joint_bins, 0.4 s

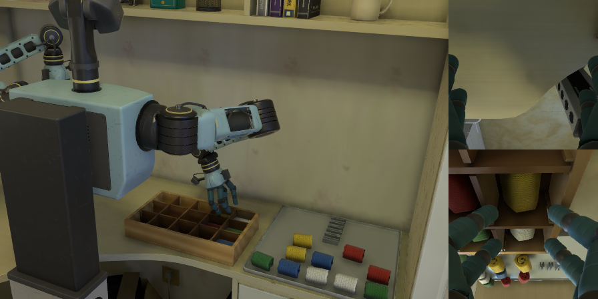R joints 87 29 -120 95 75 -82 72, 444 -209 86, 0 -42 -91, 100 0 0, 44, tips 19 -30 131, 19 30 131, -19 29 131, -19 -30 131. L joints 131 91 -99 130 -69 114 -46, 311 342 394, 0 0 -100, 0 -100 0, 112, tips 19 66 131, 19 -66 131, -19 -66 131, -19 66 131. Torso joints 762. Base. Camera -772 -703 808, 86 36 -37, 40 -92 3

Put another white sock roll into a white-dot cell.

147 177 110 174 112 133 122 107 128 128 128 128 128 128 128 128 128 128 128 128 128 128 128 128 129 128 128 255 128 128 128 128 128 128 128 128 128 128 128 128 128 128 128 128
